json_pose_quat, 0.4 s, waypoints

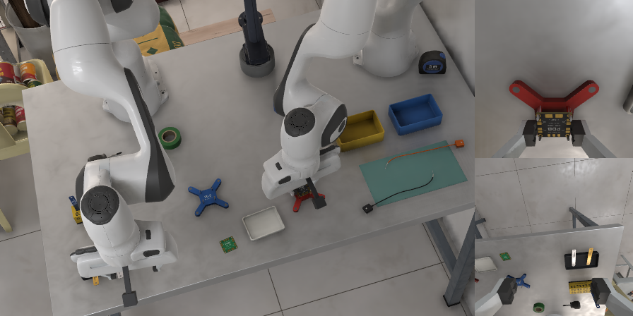R 694 -360 1088, 0 0 -100, 0 -100 0, 80. L 446 41 879, 0 0 -100, 27 -96 0, 36. Camera 1377 -111 2466, -55 0 -83, 15 98 -10
{"right": {"position": [0.694, -0.360, 1.088], "rotation": [0.000, 1.000, 0.000, 0.000], "gripper": 0.080}, "left": {"position": [0.446, 0.041, 0.879], "rotation": [0.000, 0.991, 0.134, 0.001], "gripper": 0.036}}

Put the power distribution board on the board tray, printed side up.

{"left": {"position": [0.446, 0.041, 0.885], "gripper": 0.024}}
